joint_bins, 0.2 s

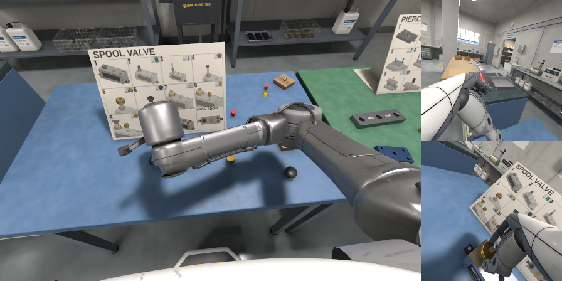R joints 60 17 -75 123 25 -99 83, 476 123 88, 0 0 -100, 93 38 0, 23, tips 14 21 134, 17 73 136, 7 49 68, -11 47 60. L joints -29 81 58 144 -135 98 -57, 412 515 330, 75 6 -66, -7 -98 -17, 104, tips 9 10 133, 25 -112 135, 6 -113 135, -11 -113 131. Torso joints 739. Base. Head -6 54. Camera 126 -3 578, 58 -6 -81, -10 -100 0

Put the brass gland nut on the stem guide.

135 149 127 132 149 183 73 56 128 128 128 128 129 128 128 128 128 128 128 128 128 128 128 128 128 128 128 255 128 128 128 128 128 128 128 128 128 128 128 128 128 128 128 128 128 128
